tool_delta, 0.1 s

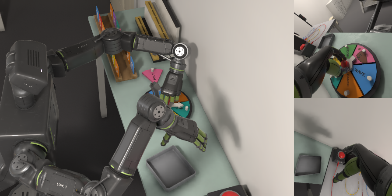R 137 1156 811, 0 100 0, 100 0 7, 96, tips 15 -12 123, 21 106 124, 4 106 125, -13 107 122, -28 104 102. L 113 1422 1206, -1 100 0, 35 0 94, 23, tips 15 -28 125, 24 -66 126, 6 -66 126, -10 -40 65, -21 -39 59. Camera 1478, 2 76 65, 100 -2 0

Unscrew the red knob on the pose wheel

R500500500 L500500500500499491483t504467486i498517494m499517492r500500497l500500498
